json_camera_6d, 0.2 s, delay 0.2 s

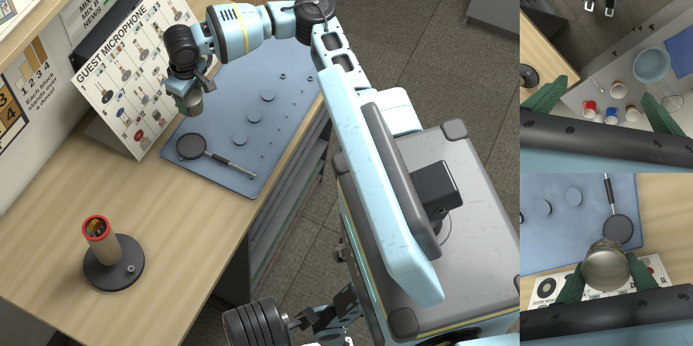R -176 -184 1575, 0 49 87, -50 76 -42, 58. L -8 306 988, -1 49 87, 24 85 -48, 110. Base. Camera 1464, 1 -49 -87
{"right": {"position": [-0.176, -0.184, 1.575], "rotation": [0.866, 0.437, -0.244, -0.500, 0.756, -0.422], "gripper": 0.058}, "left": {"position": [-0.008, 0.306, 0.988], "rotation": [0.970, -0.207, 0.124, 0.241, 0.845, -0.477], "gripper": 0.110}, "base": [0.000, 0.000, 0.000]}

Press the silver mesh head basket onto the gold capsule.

{"right": {"position": [-0.228, -0.114, 1.490], "rotation": [0.867, 0.435, -0.245, -0.499, 0.756, -0.424], "gripper": 0.048}, "left": {"position": [-0.008, 0.306, 0.987], "rotation": [0.970, -0.207, 0.124, 0.241, 0.845, -0.477], "gripper": 0.110}, "base": [0.000, 0.000, 0.000]}
